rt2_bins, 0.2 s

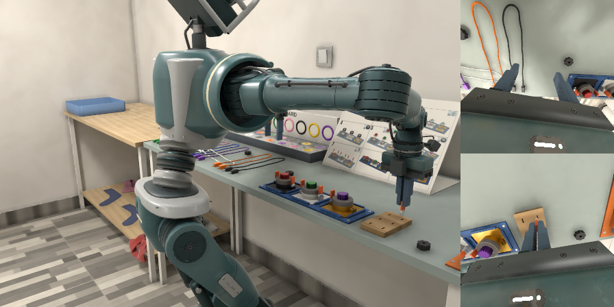R 414 -370 65, 1 -1 -100, 18 -98 1, 5. L 381 198 130, -1 0 -100, 1 -100 0, 70. Base. Camera -372 -1037 456, 41 87 -26, 90 -43 -3

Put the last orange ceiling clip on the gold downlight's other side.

0 124 133 147 128 128 128 255 128 128 128 128 128 128 93 128 128 128
